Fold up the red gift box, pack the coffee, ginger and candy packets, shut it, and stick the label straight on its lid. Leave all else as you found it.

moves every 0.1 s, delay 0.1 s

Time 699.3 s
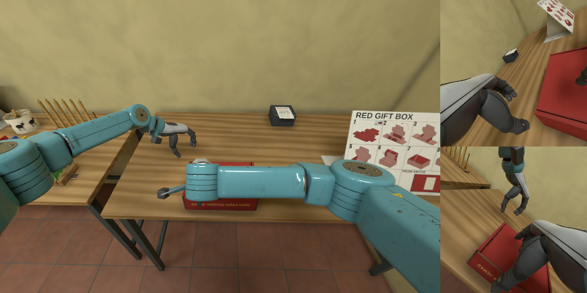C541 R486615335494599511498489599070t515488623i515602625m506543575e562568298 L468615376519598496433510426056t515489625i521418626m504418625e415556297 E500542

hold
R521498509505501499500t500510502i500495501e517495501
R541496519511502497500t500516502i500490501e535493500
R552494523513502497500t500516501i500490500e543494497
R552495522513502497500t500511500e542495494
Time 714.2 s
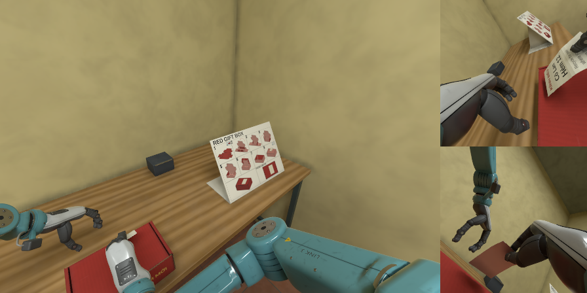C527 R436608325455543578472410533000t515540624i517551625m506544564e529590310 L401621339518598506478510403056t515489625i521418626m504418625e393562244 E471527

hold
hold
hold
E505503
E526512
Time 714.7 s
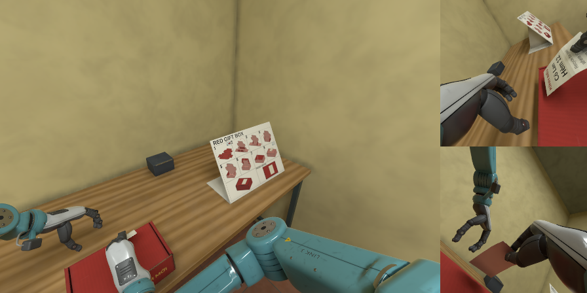C527 R437608326455543578472410533000t515540624i517551625m506544564e529590310 L401621340518598506477510403056t515489625i521418626m504418625e392562245 E472527

E558525
E590538
E608546
E606546
E584536
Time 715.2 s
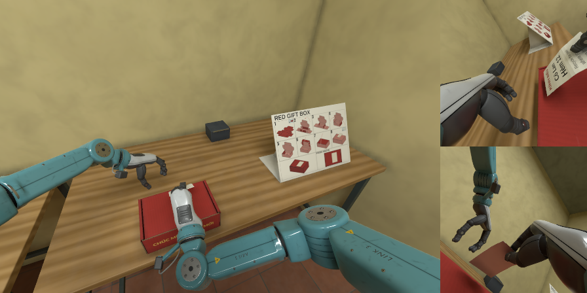C539 R491603346498543590491410542000t515540624i517551625m506544564e566585288 L467616375519598496434510426056t515489625i521418626m504418625e414557296 E500540

Rt501506498i501493497 E550522
Rt501505498i501494497
Rt501506498i501493498
Rt501505498i501494498
Rt501506498
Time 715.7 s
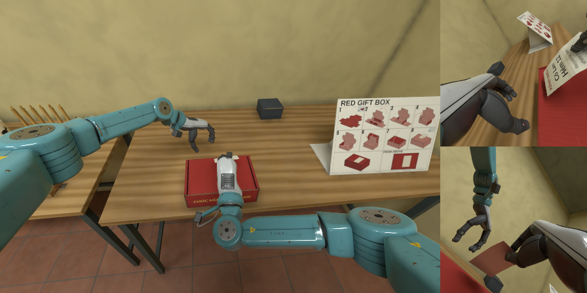C542 R506602347509543590496410543000t515539624i517550625m506544564e573584281 L486615379518598494425510434056t515489625i521418626m504418625e423556307 E507543

hold
Rt501506497i501497499
Rt502508498 L500498496501500502500t500496500i500504500m500504500
L498493481502500506500t500491500i500509500m500510500
Ri500497499 L497489466503500510500t500488500i500512500m500512500
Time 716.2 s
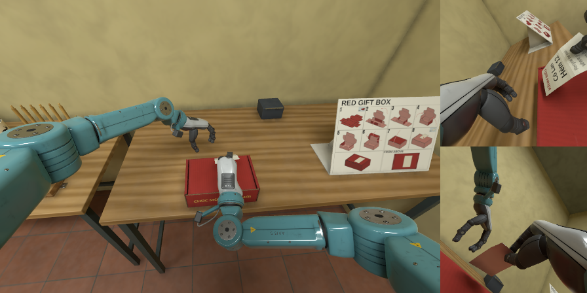C542 R506602347509543590496410543000t516538625i518549625m506544564e573584280 L485613374512599496425507434045t515484625i521424626m504424625e419553306 E507543

Rt501508498 L496489458504501512500t500489500i500511500m500511500
Rt501509497 L497490463503501511500t500496500i500506500m500505500
L499494478501500506500t500496500i500503500m500503500e490482497
Lt500499499i500502499
Ri501495498 Lt500493498i500505499m500503499
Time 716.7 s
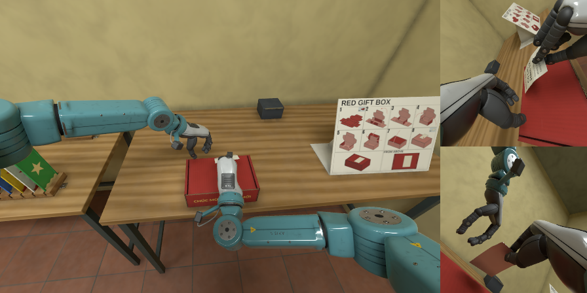C542 R506602347509543590496410543000t515539624i517550625m506544564e573584281 L483610362500600500424501435028t515475624i521433625m504432625e410542304 E507543

L500500500t500499500i500501500m500501500
Lt500496500i500502500m500502500
Lt500502501i500497501m500499501
L500500501t500501500i500498500m500499500
Lm500499500
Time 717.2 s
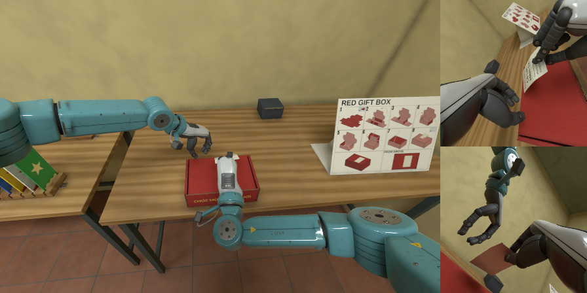C542 R506602347509543590496410543000t515538625i517549625m506544564e573584281 L483609362500600500424500435025t515473624i521433625m504433626e410542304 E507543

hold
hold
R501504501500501503500
R501508503499503507500
R501510503499504509500
R501511503499503508500
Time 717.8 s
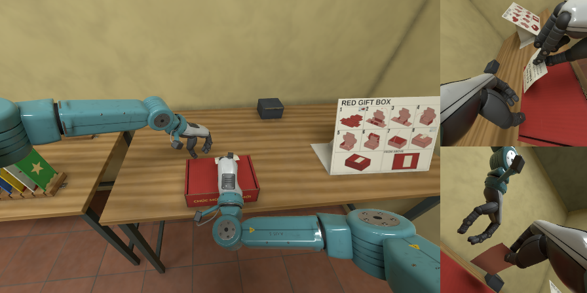C542 R506604348508544589503410544000t515538625i517549625m506544564e570586279 L484609362500600500424500435026t515474624i521432625m504432625e410542304 E507543

R501513502
R500516499500501502500
R500517495
R501518491500500500500
R502518490e498505495
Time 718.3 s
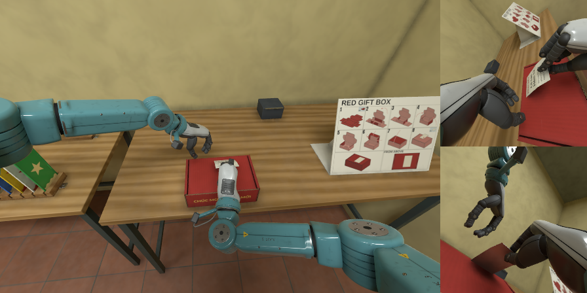C542 R507612347508545589510411544000t515538625i517549625m506544564e568590276 L484609362500600500424500435026t515474624i521432625m504432625e410542304 E507543

R501520491
R500519493
R500518494
R500510497
R500503499
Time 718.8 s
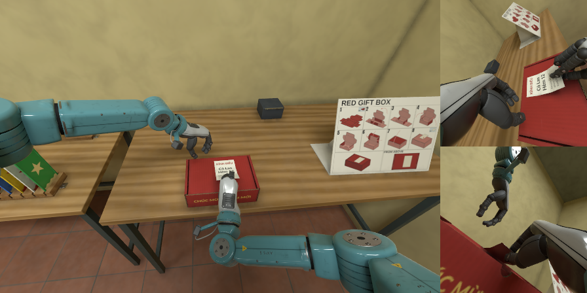C542 R507621343508544589509411544000t516538625i517549625m506544564e566594273 L484610362500600500424500435026t515474624i521432625m504432625e410542304 E507543

hold
Rt502510497i500497499
hold
L509504500
L525511501
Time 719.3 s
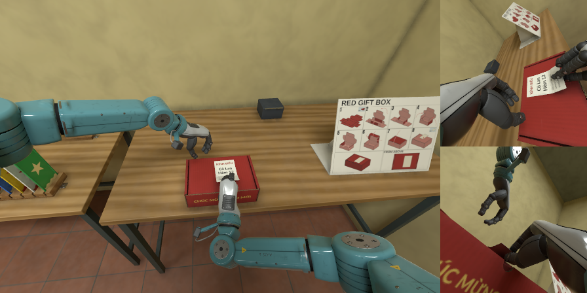C542 R507622343508545589509411544000t516539624i517549625m506544564e566594273 L485610362501600500424500435026t515474624i521432625m504432625e411542304 E507543

L538516501500501501500
L542518500
L537519500
R500500500 L529522500e529512505
L519521500e520510502
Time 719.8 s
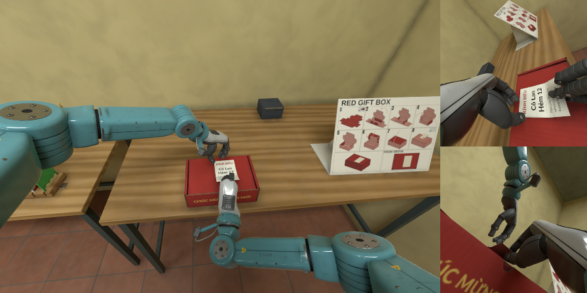C542 R507622343508545589509411544000t516539624i517550625m506544564e566594273 L502619362499600499423499436026t515474624i521432625m504432625e428548309 E507543

L508518500e511509500
L501511501
L499511500t500498500
Lt500496499i500500501m499500500
Lt501492499i500502500m500501500
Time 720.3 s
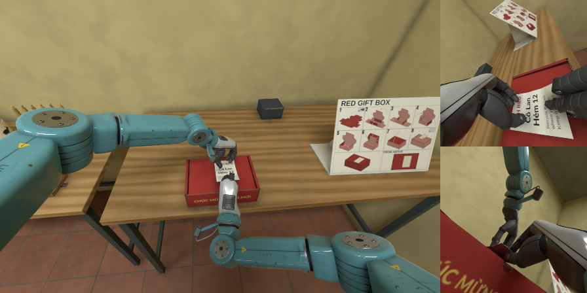C542 R507622344508545589509411544000t516539624i517550625m506544564e566594274 L506623363500600500424500436027t515477624i521434625m504434625e431550310 E507543

Lt501488498i500504499m500502500
hold
Lt501492499
L498509499t500496499i500499500m500499500
L498504498t500498500i500498501m500500501
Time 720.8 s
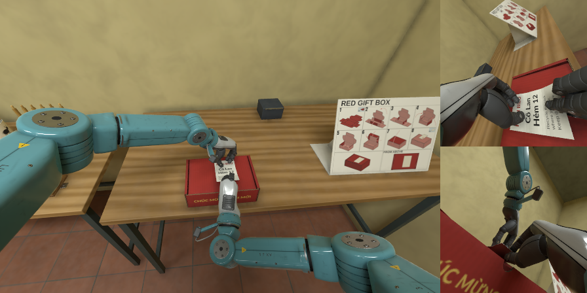C542 R507622343508545589509411544000t516539624i517550625m506544564e566594274 L506623363500600500423500436019t515471624i521438624m504435624e431550310 E507543

L499497495t500499500i500497501
L500494490t500501501m500499501
L500493485t500504501i500497501m500497501
L501499483
L501504486
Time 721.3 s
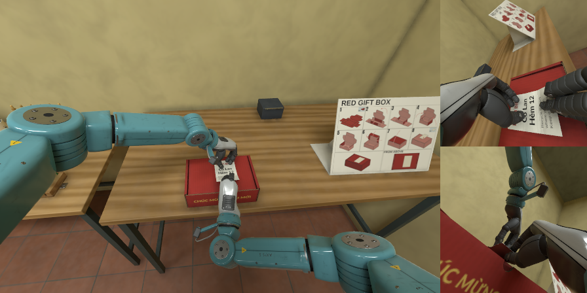C542 R507622343508545589509411544000t516539624i517550625m506544564e566594273 L506621357500600500424500436024t515472624i521434625m504433625e428548309 E507543

L501505492i500499500
hold
Lt500501500
hold
L500503498
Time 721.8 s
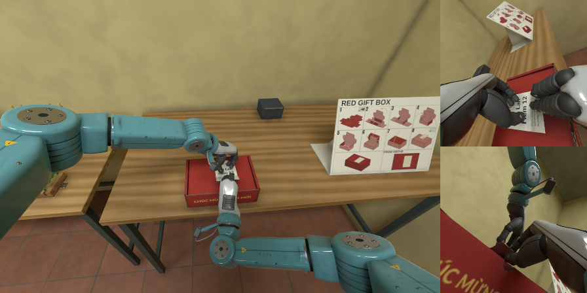C542 R507622343508545589509411544000t516539624i517550625m506544564e566594273 L506622355500600500423500436025t515473624i521433625m504432626e427548309 E507543

L501505496
L500509497t500502501
L500510498
L499511498t501502501
hold
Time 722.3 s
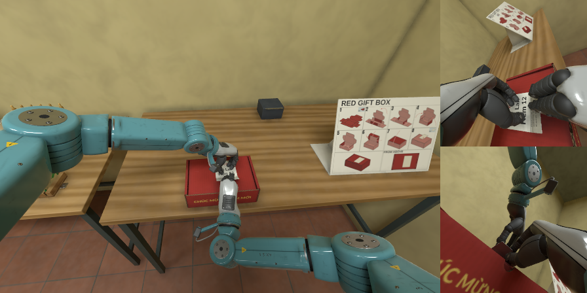C542 R507622343508545589509411544000t516538625i517549625m506544564e566594273 L506623355500600501424501436025t514473625i521434625m504433625e427549309 E507543

hold
R500497501t501507498i500497499 L499512498t502502500
R500496501t500502500i500499500 L499513498i501498500
R500496501t500499500i500501500 L499514498i501498501
R501496501i499502501 L499515498
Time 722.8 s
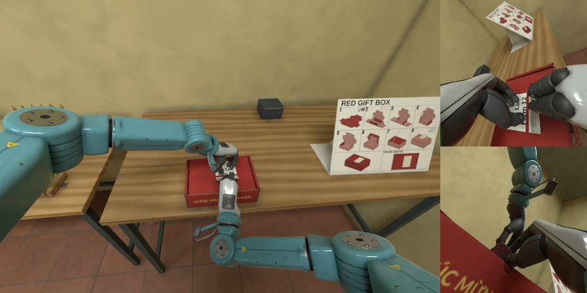C542 R507621344508545589509411544000t515536625i517549625m506544564e566593274 L507623355500600501424501436025t514474624i521434625m504434625e428549309 E507543

R501494498t500500499i499503501 Li500497501m500498501
R501492494t500500499i499503501 Li500496501m500497501
R501492494t500498498i499508500m500500502 Lt502500501
R500494494t499496497i498513500m500499505 Lt503500501i500495502m499496502
R500495495m500499507 Lt502499501
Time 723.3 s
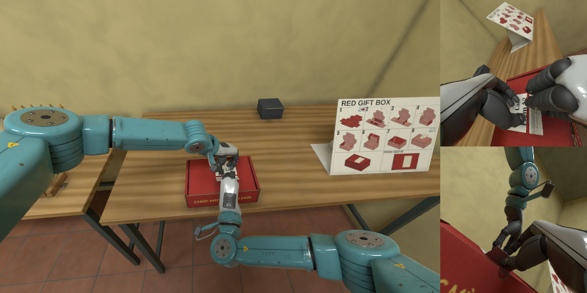C542 R508618343508545589509411544010t516525626i516554626m506544565e568593274 L507623355500600500423501436026t515475624i521435625m504434625e428549309 E507543

R499497495t499501497i499508500 Li500494502m499496502
R499497495t499505497m500500505 Li500493501
R499497494t498507498m500500502 Lt502498500m500496502
R499497494t498508498m500500502 Li500492501m500495502
R499497493t498509498 Lt501498500
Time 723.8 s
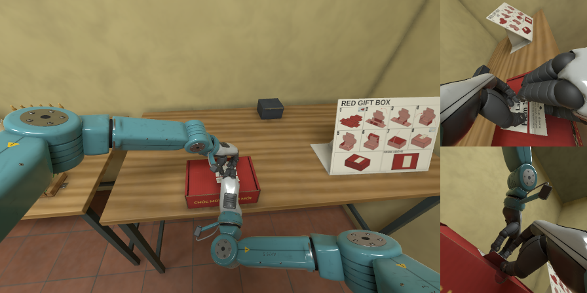C542 R508617342508544589509410543019t516520624i515564626m506543573e569593274 L507623355500600500423501436026t516475625i521434625m504434625e428549309 E507543

Rt498510498 Lt501497500i500493501
R499498494t498511498
R499498494 Lm500495502
R500497494t498510498 Lt500497499
R500497494t499510498
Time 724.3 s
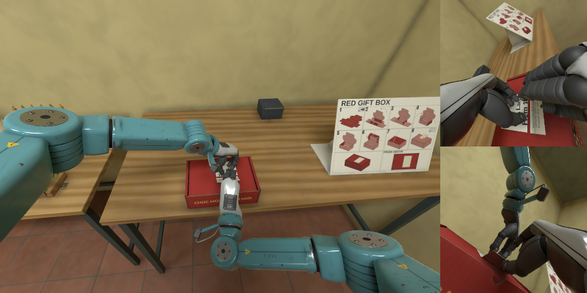C542 R508617340508544589509410543015t515524624i515565626m506543574e570593274 L507623355500600500423501436027t516475625i521432625m504433625e428549309 E507543

R500497495
R500497495t498510498 Lt500496499
R500497495 Lm500494502
L498515499499500501500t499495499
Rt500502500
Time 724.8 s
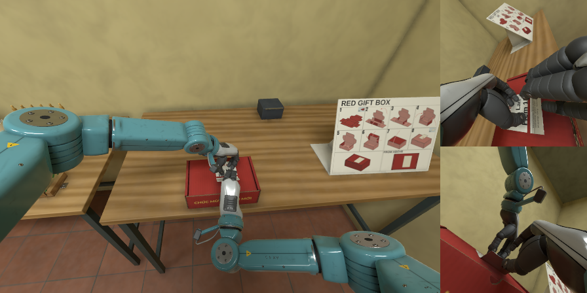C542 R508615339508544589509410543007t514533623i515565626m506543574e570593274 L507623355501600501423502436027t516474624i521432625m504433625e427550309 E507543

Rt501496502 L498515499
Rt501496502 Lt499496500
Rt501498501 Li500496501
Lm501495502
hold
R500502503 Lt498496500
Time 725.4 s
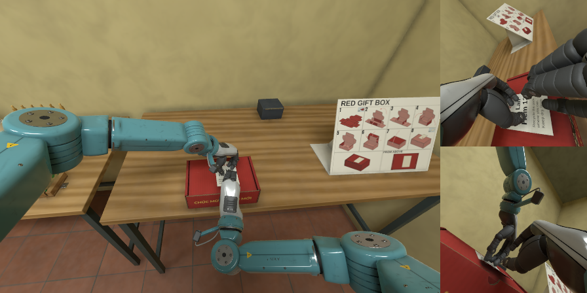C542 R508615339508545589509411544010t515529625i515565626m506543574e571593274 L507623355501600501423501436027t516474624i521431625m504432625e427550309 E507543

R500502504 Li500497501
hold
R501501502 Li501498501m500496502
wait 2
R507497498 L499509500t497499499i501496501m499494502
R516492493 L500503499499501501500
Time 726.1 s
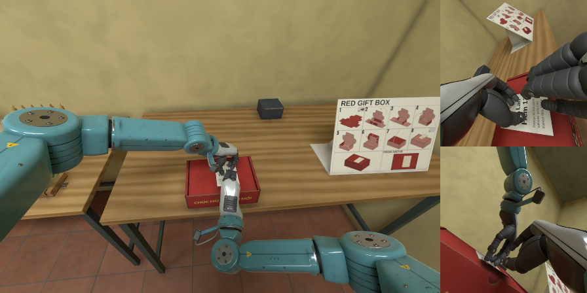C542 R509615338508545589509411544010t515529625i515565626m506543574e572593274 L507623355501600501423501436026t515472625i521431626m505432625e427549309 E507543

R527484486e533500491 L501496498t498501499
R535478479e542497488 L502491494t501503500i500496500
R541474475e547490487 L502491484i499500499m500498500
R542473475e545486488 L502495474t502503501i499502499m500503499
R532480481e533488490 L502504472i500503499m500504498
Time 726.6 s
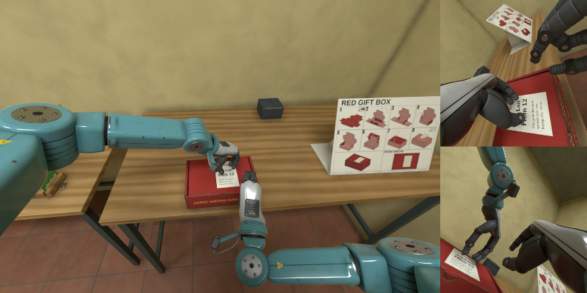C542 R525605329508545589509411544010t515529625i515565626m506543574e592589268 L507620350500600500423500436032t514474624i521428626m504426627e424547308 E507543

R519489489 L502512478t501501500
R508496496 L501515488
L500514496
R500501500 L500510499
hold
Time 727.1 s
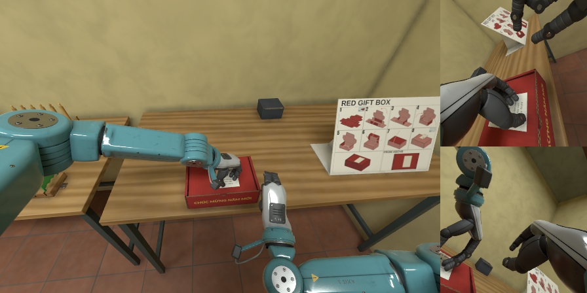C542 R532601325508545589509411544010t515529625i515565626m506543574e598587266 L508623343501600501423501436030t515476624i521431625m504431625e423550308 E507543

Lt500495499i500502500m501500500
Lt501491498i500504499m501502500
Lt501487498i499506499
Lm500502500
Lt500495499
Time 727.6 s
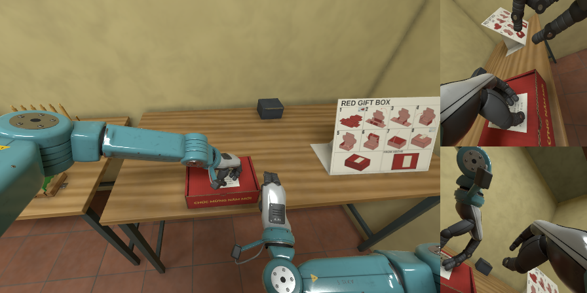C542 R532601325508545589509411544010t515529625i515565626m506543574e597588266 L508623343501600501423501436019t516468623i521433624m504433624e423551308 E507543

Lt499510502i500497501m500497501
Lt499511502i501496502m500496502
R499499499 Li501495502m500496502
Lt499508502m500496502
Lt500506501m500496502
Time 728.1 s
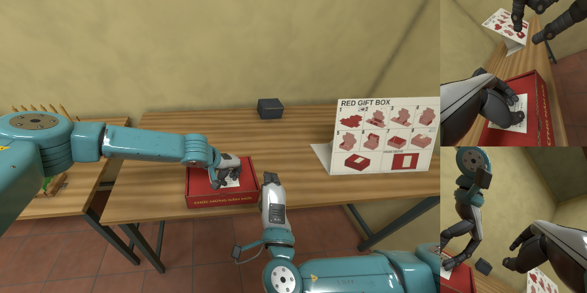C542 R532600324508545589509411544010t515529625i515565626m506543574e597588266 L508623343502600501423502436025t515473624i521433625m504432625e423551308 E507543

Lt500506501i501495501m499496502
hold
Lt499506501m499495502
Rt500495500i500505500 L498504499t500511501i501489501m499490502
Rt500490500i500510500 L498493499t500518500i501482500m500482501
R502500500t500485500i500515500 L493482498t500521499i501476499m500476500e492484500
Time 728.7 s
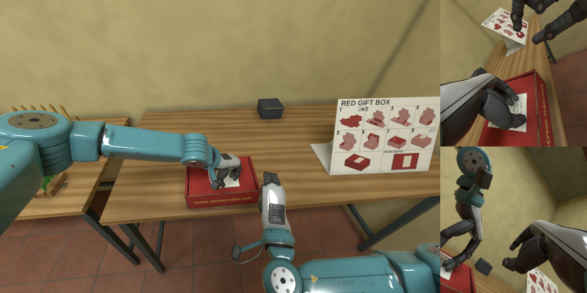C542 R532600324508545589509411544019t515523625i515571626m506543574e597588266 L508621342500600500423500436052t515487625i522419626m504420626e423550307 E507543

R506499498 L483474495t500510499i500488499m500485499
R509498495 L471472490t500501500i499499500m500498499
R511497495 L464473487i499505500m500505499
R513497495 L461474487m500505500
R514497495 L459474487i500502500
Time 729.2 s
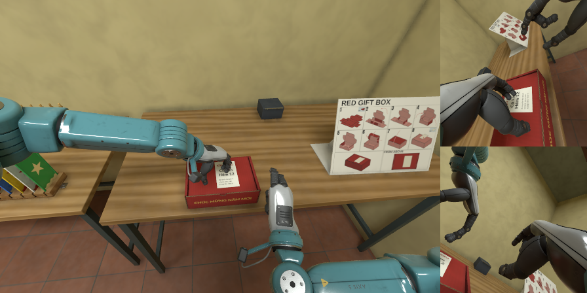C542 R536599322508545589509411544033t515514625i515580626m506543574e602586263 L493609337500600500423501436062t515491624i521415625m504414625e407540302 E507543

R513497494 L459473486e461480476
R513497494 L459473486
R511498496 L468480489
L484490495
hold
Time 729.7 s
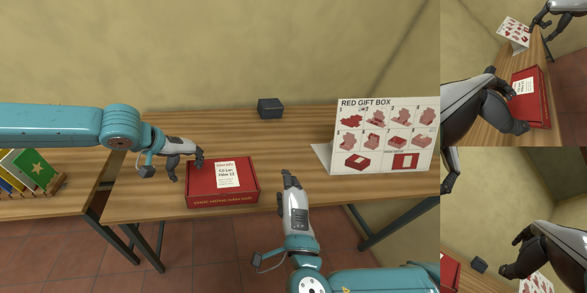C542 R542598320508545589509411544033t515514625i515580626m506543574e608584260 L476597331500600500423500436061t515491624i521415625m504415625e391534291 E507543

hold
hold
hold
R500500500
hold
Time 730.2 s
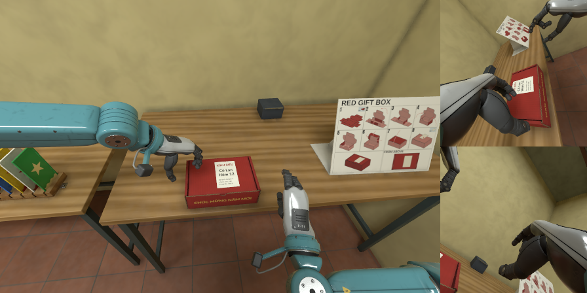C542 R542598320508545589509411544033t515514625i515580626m506543574e607584260 L476597332500600500423500436061t515491624i521415625m504415625e391533291 E507543

hold
hold
hold
hold
hold
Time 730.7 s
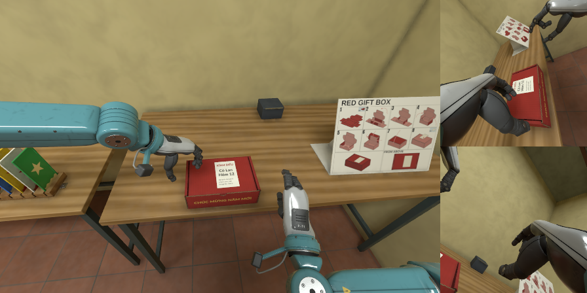C542 R542598320508545589509411544033t515514625i515580626m506543574e607584260 L476597332500600500423500436061t515491624i521415625m504415625e391534291 E507543

done
